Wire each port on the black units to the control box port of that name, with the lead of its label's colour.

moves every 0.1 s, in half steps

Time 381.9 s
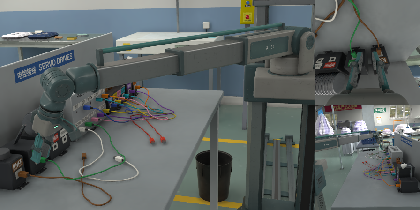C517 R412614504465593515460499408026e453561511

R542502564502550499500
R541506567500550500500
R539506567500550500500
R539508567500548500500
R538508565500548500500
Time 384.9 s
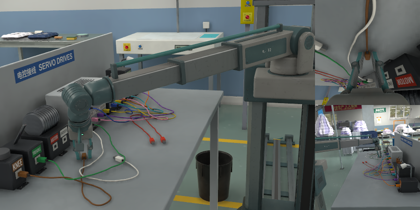C517 R435631541494593537401500483018e460576533

hold
hold
hold
hold
hold
R500480500
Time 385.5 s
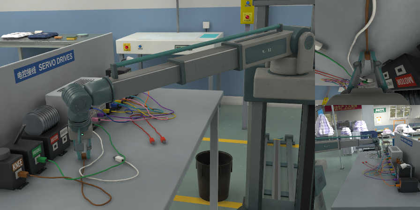C517 R435631541494593537401500483014e460576533

R501458502500498500500
R502436512500488500500
R505428523500476500500
R507434535500464500500
R509444541500456500500
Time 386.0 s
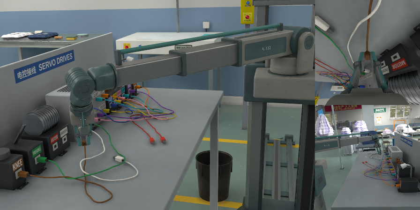C517 R436619545489593535405500470014e462566537

R508456546500452500500
R510464549500450500500
R508466552501452502500
R509470554501452502500
R510474556500452500500
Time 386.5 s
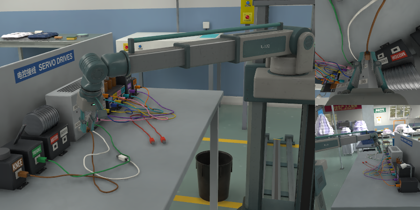C517 R437612555477593530420500440014e471559549

R510476556502450499500
R510478556502450499500
R510478558500452500500
R508478558500452500500
R506478559500452500500
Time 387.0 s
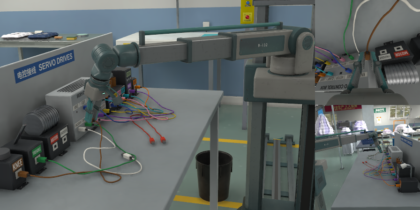C517 R439608565470593522442500419014e479555564

R505480559500452500500
R499482563500454500500
R486488568500462500500
R472494568500472500500
R461504555
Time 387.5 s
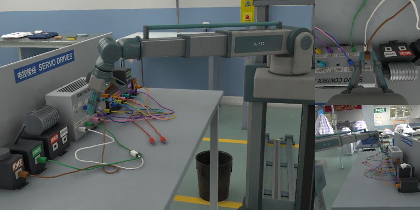C517 R437605579465593512469500405014e481553580

R459512536
R470512518
R483508507
hold
hold
hold
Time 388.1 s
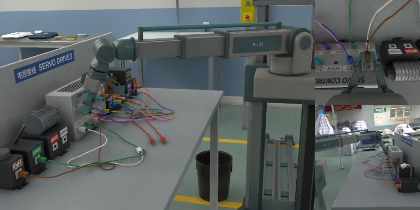C517 R433606582464593511471500404014e476554585

hold
R496500501
R490500503
R487500504
R485500505
R485500505
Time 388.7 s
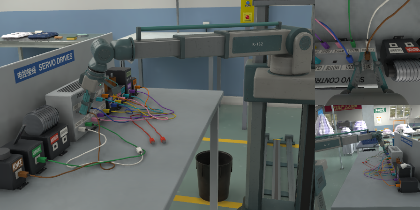C517 R431606583464593511470500404014e475554585

R485500505
R485500505
R485500505
R483500506501498502500
R481502506
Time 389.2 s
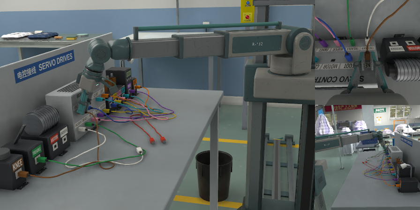C517 R429606584465593511471500404014e472554586

R479502507501500504500
hold
hold
R487502504501500504500
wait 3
R494502502501500502500
R500500500
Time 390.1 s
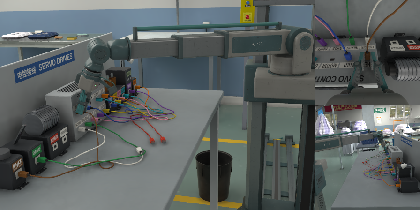C517 R428606584464593511471500404014e471554586

R502500499
hold
hold
R503500501500500500512
hold
hold
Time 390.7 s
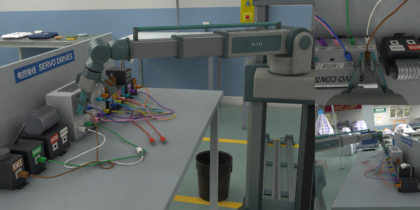C517 R428606584464593511471500404014e472554586

hold
hold
hold
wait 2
R511480494
R528460489500502500500
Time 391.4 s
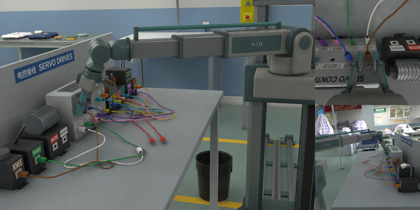C517 R428606584464593511471500404026e472554586

R557450473500510500500
R579458460500520500500
R588482448500530500500
R585506445500540500500
R580522447500546500500
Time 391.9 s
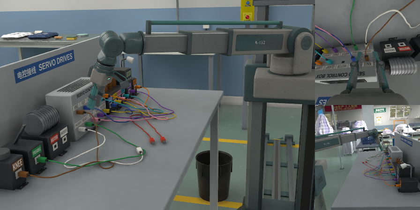C517 R442599576466593516458500409026e485548577

R576530448500548500500
R574532449500548500500
R572532449500548500500
R572532449499548498500
R571532448499550498500
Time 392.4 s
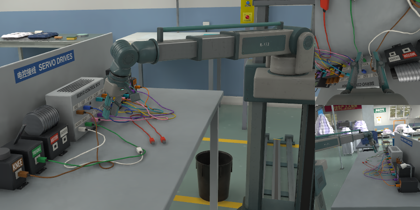C517 R457606566472593526431500428026e494554563

R572534449499550498500
R572536449500550500500
R570536450500548500500
R568536451500546500500
R567542453500542500500
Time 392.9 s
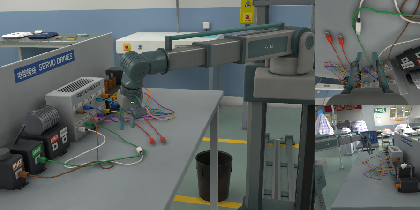C517 R470612556482593533412500452026e501560551

R562548457499534498500
R548552468499524498500
R531550479499514498500
R515538489
hold
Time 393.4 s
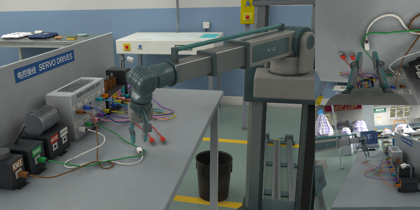C517 R480622549489593536404500471026e506568544

hold
hold
hold
R497520499
R496538499
R496548499
